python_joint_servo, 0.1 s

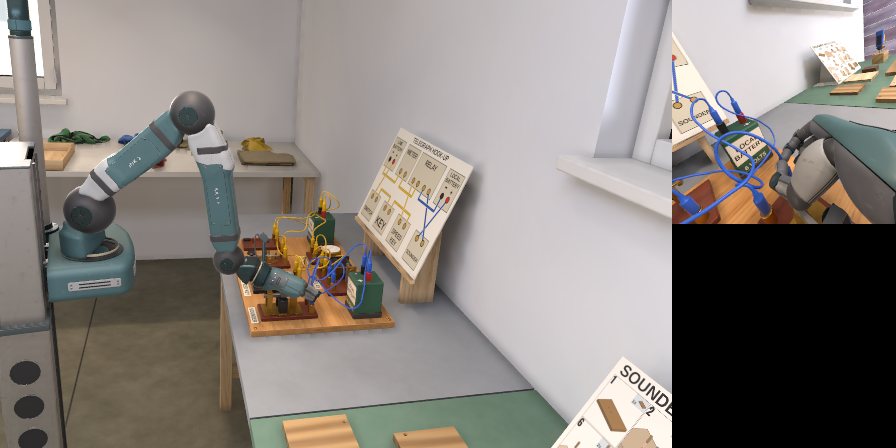R joints 23 39 134 -58 69, 571 -172 83, 81 27 -52, 33 -95 1, 0, tips 19 38 105, 20 51 107, 7 44 69. Torso joints 649. Base. Camera 38 -1443 755, 39 86 -33, 92 -39 7
arm.servo_j([0.394, 0.675, 2.333, -1.010, 1.212])
arm.gripper.move(0.000)
arm.move_thumb(0.019, 0.038, 0.105)
arm.move_index(0.020, 0.051, 0.107)
arm.move_middle(0.007, 0.044, 0.069)
torso.move(0.649)
base.move(0.000, 0.000, 0.000)

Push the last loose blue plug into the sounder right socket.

arm.servo_j([0.394, 0.693, 2.331, -1.015, 1.214])
arm.move_thumb(0.018, 0.041, 0.104)
arm.move_index(0.020, 0.047, 0.105)
torso.move(0.648)
